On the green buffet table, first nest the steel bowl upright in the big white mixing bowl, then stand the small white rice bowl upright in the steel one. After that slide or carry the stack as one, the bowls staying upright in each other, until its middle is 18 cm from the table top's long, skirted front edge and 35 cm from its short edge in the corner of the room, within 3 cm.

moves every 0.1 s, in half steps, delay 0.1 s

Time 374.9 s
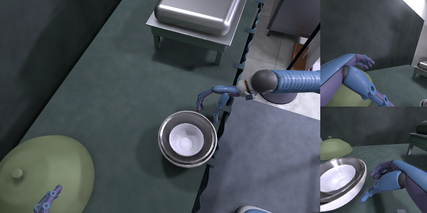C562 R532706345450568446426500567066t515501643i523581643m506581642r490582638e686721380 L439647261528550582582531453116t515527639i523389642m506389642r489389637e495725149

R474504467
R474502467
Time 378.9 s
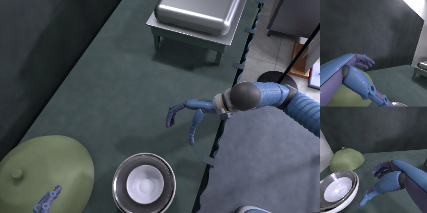C562 R505676318450568446426500568084t515492641i523591642m506591642r490592638e626727376 L439647261528550582582531453116t515527639i523389642m506389642r489389637e495725149

hold
hold
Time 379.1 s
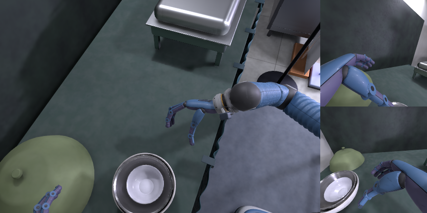C562 R505676318450568446426500568084t515492641i523591642m506591642r490592638e626727376 L439647261528550582582531453116t515527639i523389642m506389642r489389637e495725149

hold
hold
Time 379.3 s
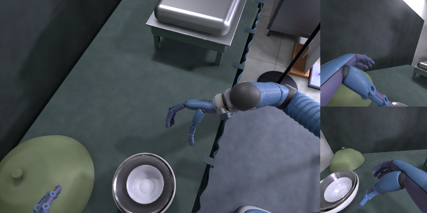C562 R505676318450568446426500568084t515492641i523591642m506591642r490592638e626727376 L439647261528550582582531453116t515527639i523389642m506389642r489389637e495725149

done
